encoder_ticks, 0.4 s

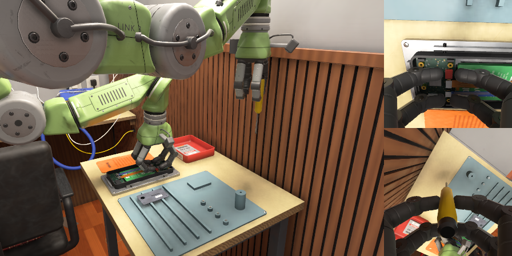R joints -12 36 36 46 105 165 -91, 627 -86 1061, 0 0 -100, -89 -46 0, 11, tips 19 -14 130, 18 13 131, -18 6 130, -18 -6 130. L joints -11 8 14 82 124 132 133, 505 146 837, 1 12 -99, -99 13 1, 13, tips 18 15 130, 18 -14 131, -18 -11 130, -18 10 130. Torso joints 769. Base. Camera 116 -478 1218, 61 72 -34, 76 -65 0
1916,2456,2459,2575,3239,3925,1013,11,19,-14,130,18,13,131,-18,6,130,-18,-6,130,1921,2143,2210,2977,3460,3553,3563,13,18,15,130,18,-14,131,-18,-11,130,-18,10,130,769,0,0,2048

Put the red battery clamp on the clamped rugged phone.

1916,2456,2459,2575,3239,3925,1013,0,18,-6,126,24,-1,123,-18,-5,122,-18,6,122,1921,2138,2228,2983,3436,3587,3538,16,18,17,131,18,-14,131,-18,-10,130,-18,10,130,769,0,0,2048
